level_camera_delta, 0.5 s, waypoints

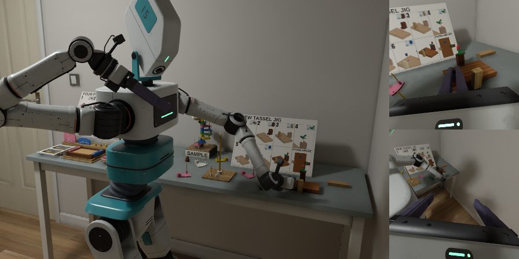R -105 166 1001, 75 60 28, 37 -3 -93, 128. L 453 594 1492, 59 26 77, 79 0 -61, 10. Base. Camera 1435, 0 24 97, 100 -1 0

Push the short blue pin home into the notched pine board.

R501500500500500500500 L500509500498501502490 B500500500
